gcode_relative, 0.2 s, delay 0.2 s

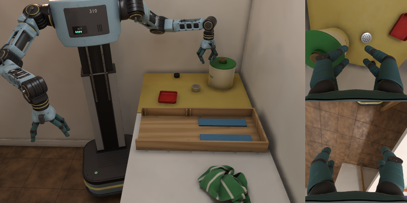R 552 -195 220, 0 0 -100, 0 100 0, 112, tips 19 -66 131, 19 66 131, -19 66 131, -19 -66 131. L 58 648 205, 0 0 -100, 1 -100 0, 37, tips 19 27 131, 19 -26 131, -19 -26 131, -19 26 131. Base. Camera 1435 85 928, -81 13 -57, 19 98 -4

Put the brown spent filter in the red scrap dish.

T1 G91 G1 X0.1 Y0.3 Z0.0
T2 G91 G1 X-7.6 Y31.5 Z0.8 A0.0 B0.0 C0.0 S37.8
